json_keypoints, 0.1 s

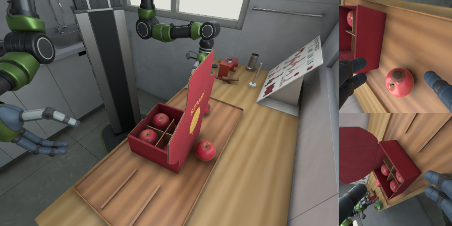R 573 -267 222, 24 77 -59, -17 -56 -81, 79, tips 0 -49 146, 12 47 147, -12 47 146. L 402 270 123, 39 -61 -69, -45 53 -72, 78, tips 0 48 145, 12 -47 147, -12 -47 146. Base. Camera 919 -176 528, -64 38 -67, 51 86 1
{"right": {"points": [543.8, -359.4, 292.0, 581.5, -239.1, 261.6, 564.5, -294.4, 181.6], "thumb": [0.0, -48.6, 145.9], "index": [11.5, 46.9, 146.6], "middle": [-11.5, 47.5, 146.2]}, "left": {"points": [355.2, 343.6, 205.6, 379.6, 296.0, 87.5, 423.6, 244.2, 158.3], "thumb": [0.0, 48.2, 145.1], "index": [11.5, -47.0, 146.8], "middle": [-11.5, -47.1, 146.4]}, "base": [0.0, 0.0, 0.000]}

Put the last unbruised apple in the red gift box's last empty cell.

{"right": {"points": [544.7, -359.5, 291.6, 582.2, -239.1, 261.1, 565.2, -294.3, 181.4], "thumb": [0.0, -48.5, 146.0], "index": [11.5, 47.5, 146.2]}, "left": {"points": [355.7, 343.7, 205.4, 380.2, 296.0, 87.4, 424.0, 244.4, 157.9], "thumb": [0.0, 48.4, 145.1], "index": [11.5, -47.1, 146.9], "middle": [-11.5, -46.8, 146.4]}, "base": [5.8, 59.2, -0.106]}
